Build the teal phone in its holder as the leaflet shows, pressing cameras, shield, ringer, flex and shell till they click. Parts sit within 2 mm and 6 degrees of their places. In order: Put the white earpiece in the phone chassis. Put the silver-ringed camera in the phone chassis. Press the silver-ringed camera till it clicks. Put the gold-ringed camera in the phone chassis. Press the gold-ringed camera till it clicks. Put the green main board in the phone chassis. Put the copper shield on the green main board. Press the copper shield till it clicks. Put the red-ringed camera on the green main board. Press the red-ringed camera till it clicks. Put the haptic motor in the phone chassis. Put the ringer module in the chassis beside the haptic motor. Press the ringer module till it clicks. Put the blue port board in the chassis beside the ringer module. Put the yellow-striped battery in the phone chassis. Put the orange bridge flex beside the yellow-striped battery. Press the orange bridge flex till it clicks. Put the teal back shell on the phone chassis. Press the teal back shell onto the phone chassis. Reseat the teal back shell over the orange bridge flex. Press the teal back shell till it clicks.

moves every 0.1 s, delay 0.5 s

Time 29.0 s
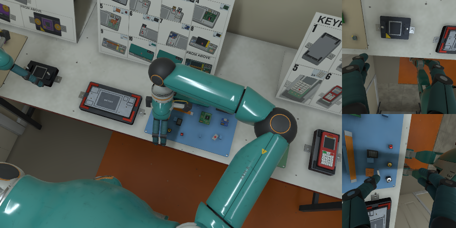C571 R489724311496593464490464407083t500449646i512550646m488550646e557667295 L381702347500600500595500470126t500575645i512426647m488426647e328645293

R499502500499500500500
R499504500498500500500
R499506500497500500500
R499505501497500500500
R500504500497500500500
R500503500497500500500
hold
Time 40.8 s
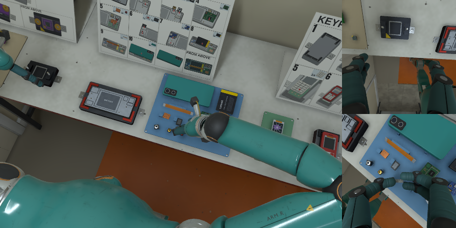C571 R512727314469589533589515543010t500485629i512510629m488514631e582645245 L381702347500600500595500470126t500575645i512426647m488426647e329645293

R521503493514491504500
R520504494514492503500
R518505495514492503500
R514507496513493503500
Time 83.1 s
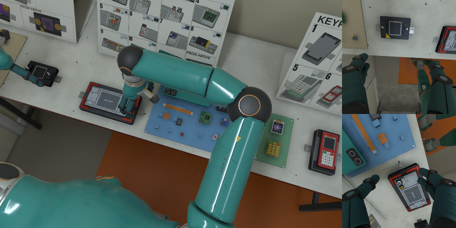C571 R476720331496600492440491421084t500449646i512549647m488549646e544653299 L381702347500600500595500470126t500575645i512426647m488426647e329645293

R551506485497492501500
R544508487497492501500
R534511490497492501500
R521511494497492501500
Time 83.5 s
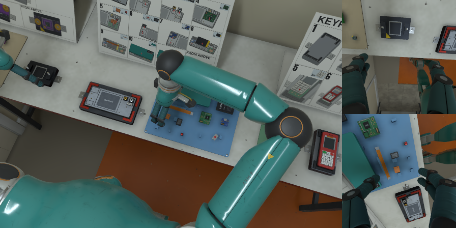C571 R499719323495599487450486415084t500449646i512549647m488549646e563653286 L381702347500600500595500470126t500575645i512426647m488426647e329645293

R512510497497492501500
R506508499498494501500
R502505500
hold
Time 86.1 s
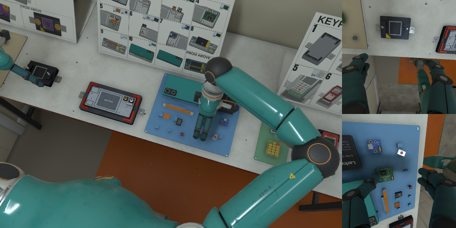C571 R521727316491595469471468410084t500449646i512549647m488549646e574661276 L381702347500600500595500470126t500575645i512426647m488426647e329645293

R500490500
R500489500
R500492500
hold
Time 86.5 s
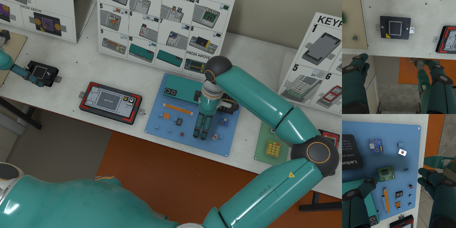C571 R521727317491595469471468410084t500449646i512549647m488549646e573660277 L381702347500600500595500470126t500575645i512426647m488426647e328645294

hold
hold
R501503501503500499500t500507498i500492496m500491495
R502506503506500498500t500511494i500488492m500487491
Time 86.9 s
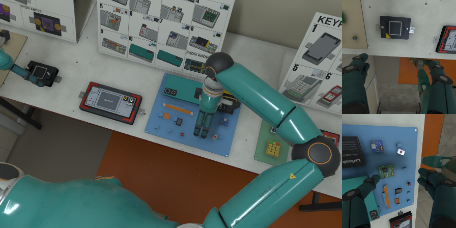C571 R521723317491595469471468410084t500449646i512549647m488549646e573659276 L381702347500600500595500470126t500575645i512426647m488426647e328645293

R504508503507500498500t500510493i500487488m500486487
R504508503508500498500t500507492i500488488m500488489
R504507503508500497500t500511488i500491491m500496493
R503507504507500497500t500510491i500497496m500497497
R503507504507500498500i500498499m500498499
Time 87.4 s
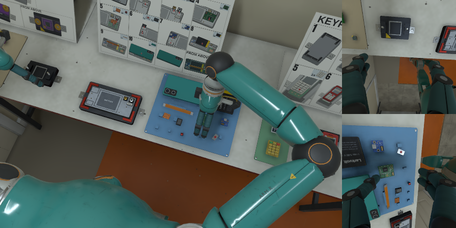C571 R522724317492596472470471409075t500453645i512545645m488544644e574659275 L381702347500600500595500470126t500575645i512426647m488426647e328645293

R503507503507500498500t500501503i500497498m500496498
R503507502508500498500t500493505i500499500m500498500
R502508502507500498500t500498499
R501506502505500498500t500501496
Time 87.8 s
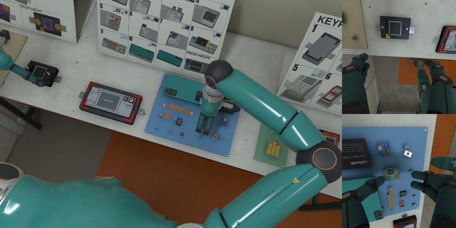C571 R523727319496598483470483406047t500467633i512530631m488531631e575659273 L381702347500600500595500470126t500575645i512426647m488426647e328645293

R501504501504500499500t500504496
Rt500503499i500496499m500497499
R500500500i500500499m500500499
Rm500501500
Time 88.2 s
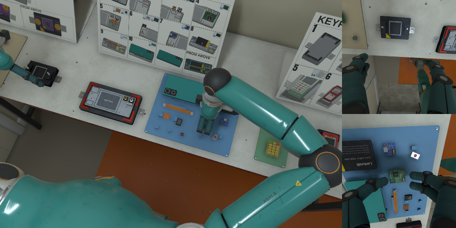C571 R525730321499600494469494405044t500467634i512528630m488528630e577660270 L381702347500600500595500470126t500575645i512426647m488426647e328645293

Ri500502500
hold
hold
R500503499
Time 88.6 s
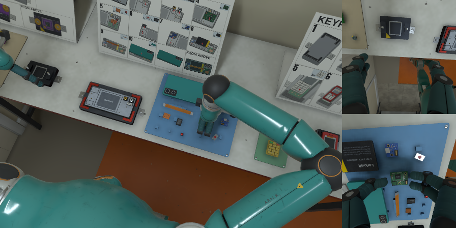C571 R525732321500600499469499405040t500470629i512527631m488527630e577660270 L381702347500600500595500470126t500575645i512426647m488426647e328645293

R500506499500499500500
R500507500
R500507500500499500500
R500506500500499500500
R500503499500499500500
R500501500500499500500
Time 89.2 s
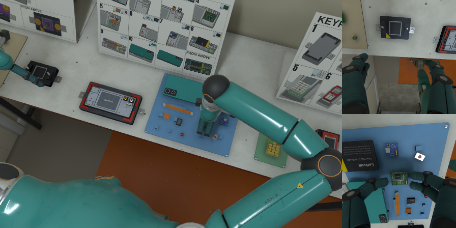C571 R525733321500600499469499405041t500471630i512528630m488528631e578661270 L381702347500600500595500470126t500575645i512426647m488426647e328645293

Re499496501
hold
hold
hold
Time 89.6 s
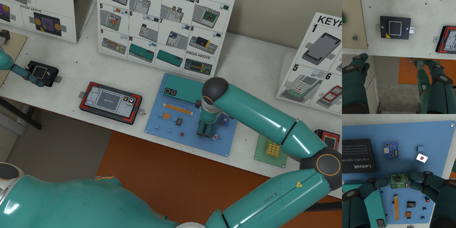C571 R525735321500600499471499404041t500471630i512528630m488528631e578662270 L381702347500600500595500470126t500575645i512426647m488426647e328645293

hold
hold
Rt500505500i500496501m500496500
Rm500495500
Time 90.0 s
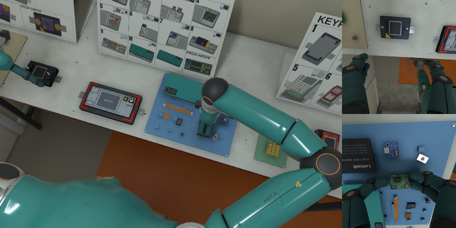C571 R525735321500600499472499404041t500471630i512528630m488528631e577661270 L381702347500600500595500470126t500575645i512426647m488426647e329645293

Rt500505500i500495500m500495500
Ri500495500m500495500
Rt500502500i500495500m500496500
Rt500502500m500497500
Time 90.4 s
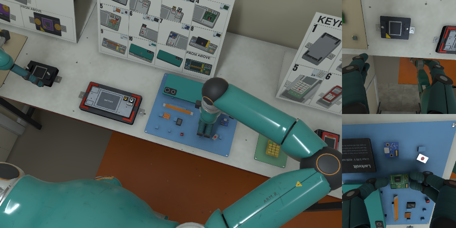C571 R525735321500600499472499404039t500472630i512528630m488528631e577661270 L381702347500600500595500470126t500575645i512426647m488426647e329645293

Rt500499499i500499499m500499499
Rt500500499i500499499m500499499
Rm500499499
R500498500t500502499i500498499m500498499
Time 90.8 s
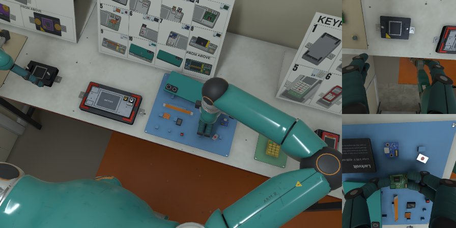C571 R525735321500600499471499404029t500476630i512522631m488522631e577661270 L381702347500600500595500470126t500575645i512426647m488426647e329645293

R500495500m500498500
R500492500
R500491500i500498500
R500493500t500501500i500498500m500498500
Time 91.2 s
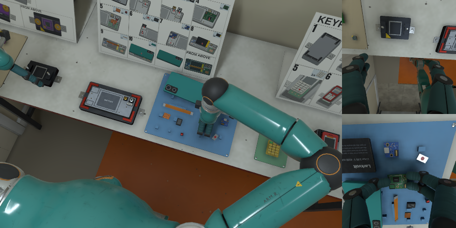C571 R525735321500600499472499404029t500475629i512522631m488521630e577661270 L381702347500600500595500470126t500575645i512426647m488426647e329645293

R500496500t500502501i500500501m500500501
Rt500502500i500499500m500499500
Rt500501500i500501500m500501500
hold
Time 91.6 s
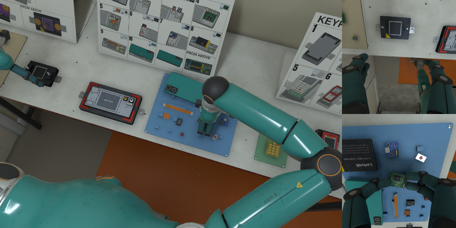C571 R525732321500600499471499404026t500477629i512520630m488520630e577659270 L381702347500600500595500470126t500575645i512426647m488426647e329645293

hold
hold
hold
Rt500495500i500505500m500506500
Rt500492501i500508500m500509500
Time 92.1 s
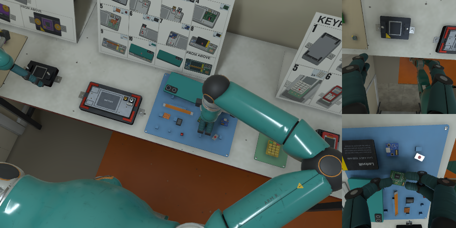C571 R525731321500600499471499404024t500479629i512520630m488520630e577659269 L381702347500600500595500470126t500575645i512426647m488426647e329645293

hold
Rm500504500
Rt500498500
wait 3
R499500500500505500500
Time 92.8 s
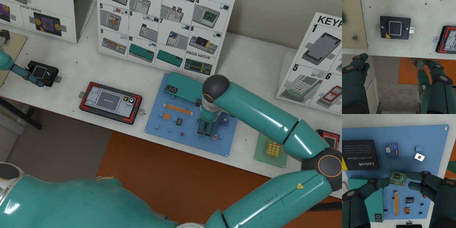C571 R525731321500600499472499404039t500472630i512527630m488528631e577659269 L381702347500600500595500470126t500575645i512426647m488426647e329645293

R498500501500510500500
R497500502500512500500
R497500502501513500500
R498500501501513500500
R498500501500512500500
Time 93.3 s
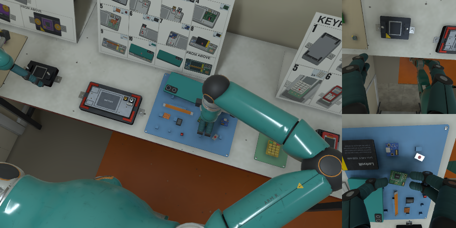C571 R525731321500600499469499405041t500470630i512528630m488528631e577659270 L381702347500600500595500470126t500575645i512426647m488426647e329645293

R498501502500508500500
R498501502500504500500
hold
hold
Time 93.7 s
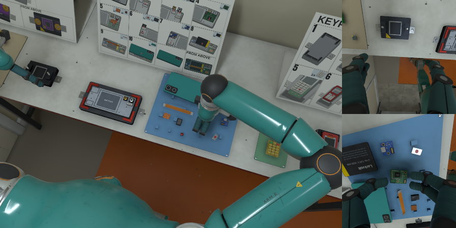C571 R524731322500600499451499413041t500470630i512528630m488528631e577659270 L381702347500600500595500470126t500575645i512426647m488426647e329645293

hold
hold
hold
R499503500
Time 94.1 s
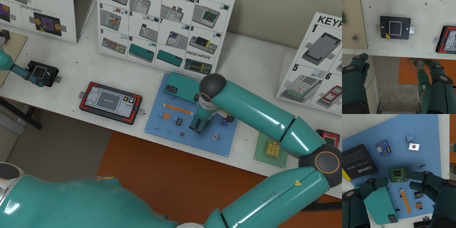C571 R523732322500600499445499417041t500470630i512528630m488528631e576659271 L381702347500600500595500470126t500575645i512426647m488426647e329645293

R499507500
R500508500
R500508500
R500506499
R500503499
R500501500
hold
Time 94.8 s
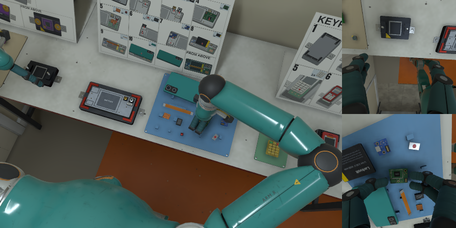C571 R523734322500600499445499417041t500470630i512528630m488528631e576661272 L381702347500600500595500470126t500575645i512426647m488426647e329645293

hold
hold
hold
Rt500507500i500495500m500495500
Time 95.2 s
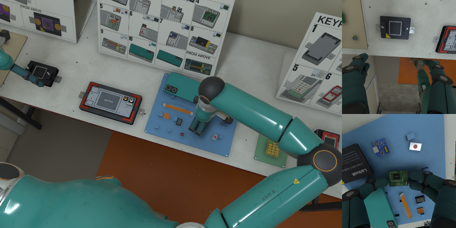C571 R523736322500600499445499417041t500470630i512528630m488528631e576661272 L381702347500600500595500470126t500575645i512426647m488426647e329645293

hold
Rm500495500
Rt500498499i500499500m500499500
Rt500500498
Ri500499499m500499499
R500499500t500502499i500498499m500498499
R500496500t500502500
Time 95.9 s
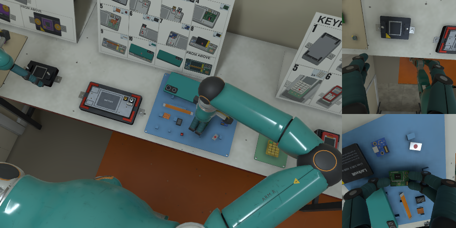C571 R523736322500600499445499417034t500475630i512525631m488525631e576661272 L381702347500600500595500470126t500575645i512426647m488426647e329645293

R500493500
R500492500
R500493500
R500495500
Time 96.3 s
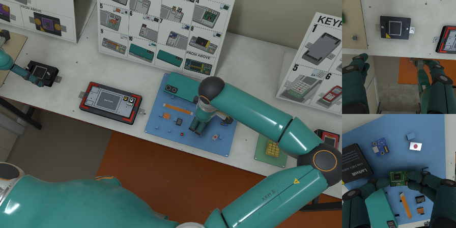C571 R523736322500600499445499417034t500474629i512525630m488524630e576661272 L381702347500600500595500470126t500575645i512426647m488426647e329645293

R500497500
hold
hold
hold
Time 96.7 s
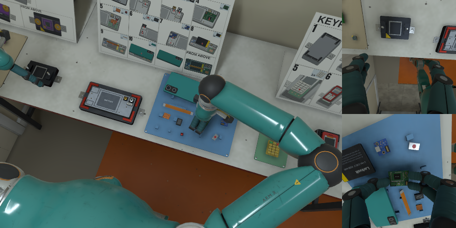C571 R523732322500600499445499417034t500474629i512524630m488524630e576660272 L381702347500600500595500470126t500575645i512426647m488426647e329645293

R490498501500506500500e494496508
R478496503500512500500e489495516
R466494504500517499500e481495525
R458493504500522499500e475495530
R454491505500524499500e471492531
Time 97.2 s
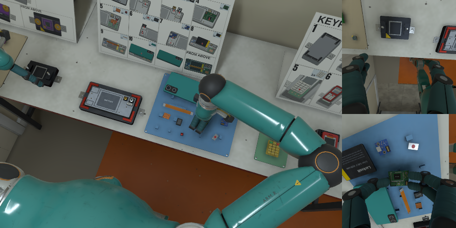C571 R523732322500600499445499417034t500474629i512524630m488524630e576660271 L381702347500600500595500470126t500575645i512426647m488426647e329645293

R453492505501524499500e467493531
R453494505501524499500e465493529
R453494505501524499500e462494528
R453494505501524499500e460492523
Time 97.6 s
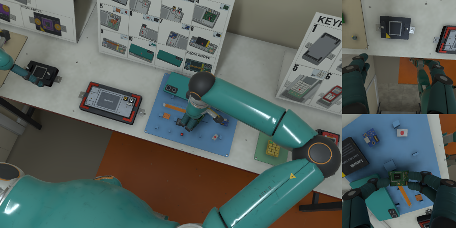C571 R512730323501600499429500429034t500474629i512524630m488524630e569657281 L381702347500600500595500470126t500575645i512426647m488426647e329645293

R452496505501524499500
R452498505501524499500
R453499505502524500500
R459502504502524500500e460498513
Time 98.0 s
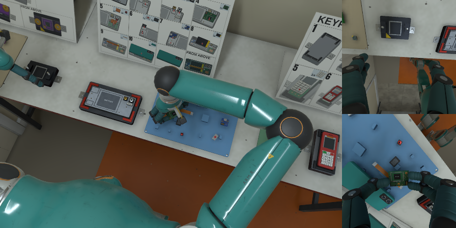C571 R492727326503600499409502459034t500474629i512524630m488524630e554654294 L381702347500600500595500470126t500575645i512426647m488426647e329645293

R466505503502523499500e464497509
R477508502501519499500
R487509502501515500500
R494507501501509500500
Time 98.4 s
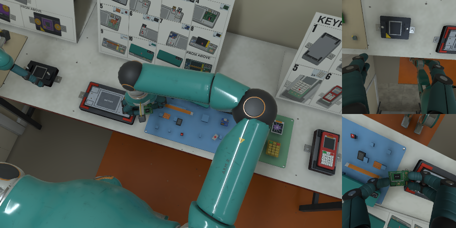C571 R471725328505600498400505494034t500474629i512524630m488524630e535653303 L381702347500600500595500470126t500575645i512426647m488426647e329645293

R498505500501504500500
R500502500
hold
hold
